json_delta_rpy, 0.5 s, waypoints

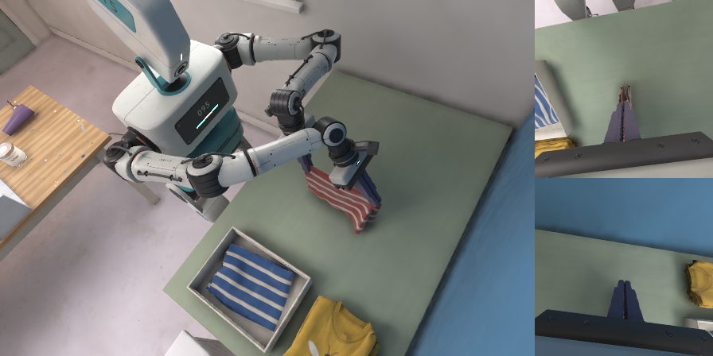R 656 66 173, 53 -3 -85, -1 -100 3, 3. L 435 71 170, 17 -4 -98, 1 100 -3, 4. Base. Camera 770 -321 1004, -43 30 -85, 80 57 -20

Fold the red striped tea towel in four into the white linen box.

{"right": {"position": {"x": -6.1, "y": -6.8, "z": 27.8}, "rotation": {"roll": -1.5, "pitch": -0.4, "yaw": 0.1}, "grip": 0.00}, "left": {"position": {"x": -6.2, "y": -7.7, "z": 26.7}, "rotation": {"roll": -1.0, "pitch": 0.2, "yaw": -0.1}, "grip": 0.00}, "base": {"forward": -0.2, "left": -0.1, "turn_left": 0.0}}
